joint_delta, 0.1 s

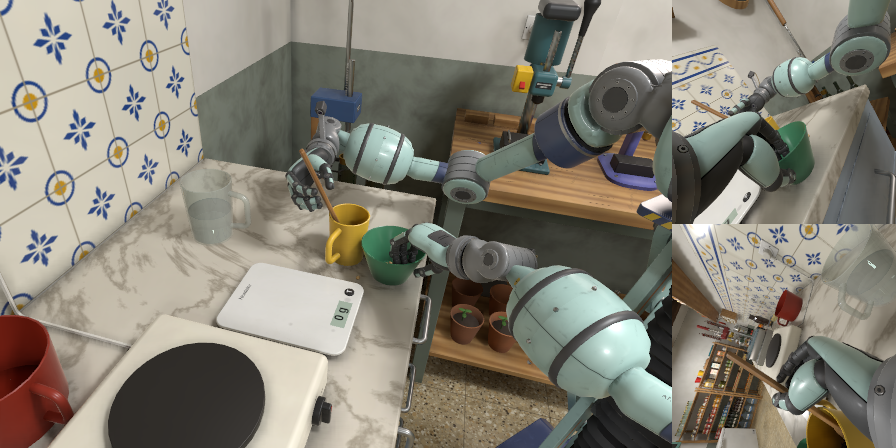R joints 4 41 40 73 111 -96 32, 430 -504 164, 7 100 7, 93 -4 -35, 16, tips 15 31 124, 21 62 125, 4 62 125, -12 62 121. L joints 60 -10 -93 89 36 -33 27, 315 -354 58, 3 -42 -91, -8 91 -42, 12, tips 16 -30 124, 21 -57 125, 4 -58 126, -13 -64 121. Torso joints 463. Camera 768 108 567, -43 -70 -56, -87 49 5

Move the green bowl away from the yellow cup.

R500500500500500500500518t500490500i500510500m500510500r500511500 L500500500500500500500522t500511500i500486500m500487500r500488501
